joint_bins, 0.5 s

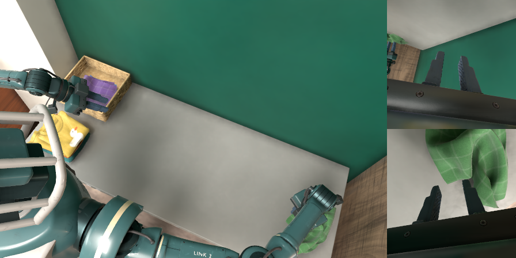R joints 76 81 -91 59 -86 76 18, 375 -669 852, -1 -3 -100, -64 -76 2, 36. L joints 91 57 -88 131 77 -45 21, 415 60 1023, 38 -65 -66, 86 50 0, 25. Torso joints 371. Base. Camera -15 -396 1911, 46 15 -88, 39 -92 5

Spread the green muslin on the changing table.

121 124 129 120 133 124 190 84 128 128 128 128 128 128 128 58 128 128 128 128
